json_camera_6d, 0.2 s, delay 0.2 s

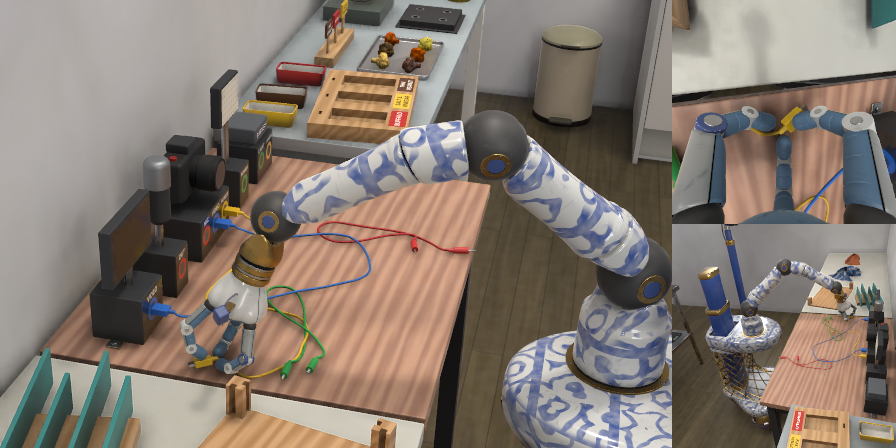R -187 206 1688, -40 86 31, -65 -51 56, 22, tips 0 -19 133, 17 9 133, -17 10 133. Base. Camera 989, 3 -88 -47
{"arm": {"position": [-0.187, 0.206, 1.688], "rotation": [-0.643, -0.023, -0.765, -0.652, -0.507, 0.563], "gripper": 0.022, "thumb": [0.000, -0.019, 0.133], "index": [0.017, 0.009, 0.133], "middle": [-0.017, 0.010, 0.133]}, "base": [0.000, 0.000, 0.000]}

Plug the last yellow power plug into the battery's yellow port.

{"arm": {"position": [-0.187, 0.213, 1.688], "rotation": [-0.554, -0.030, -0.832, -0.691, -0.540, 0.480], "gripper": 0.022, "thumb": [0.000, -0.019, 0.133], "index": [0.017, 0.010, 0.134], "middle": [-0.017, 0.010, 0.133]}, "base": [0.000, 0.000, 0.000]}
